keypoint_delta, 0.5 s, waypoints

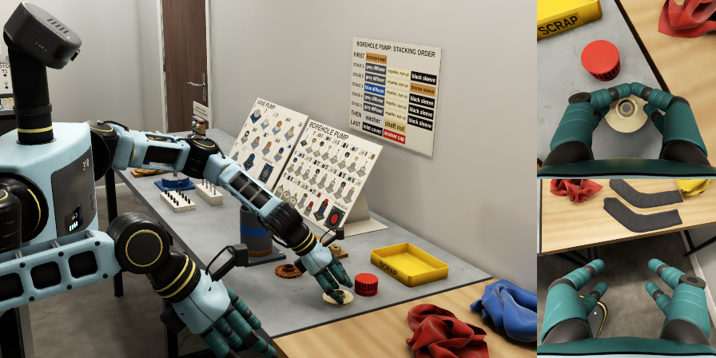R -24 467 724, 62 77 18, 27 0 -96, 56, tips 19 -36 131, 19 36 131, -19 36 131, -19 -36 131. L 177 675 1287, 64 77 2, 4 0 -100, 0, tips 19 10 124, 19 -1 121, -19 -33 131, -19 33 131. Base. Camera 708, 0 30 95, 100 0 0

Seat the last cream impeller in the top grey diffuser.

R500500500499500504502500496t500500500i500501500m500501500r500500500 L493465510501501463500501533t500516507i500475510m500514499r500485499 B500500500
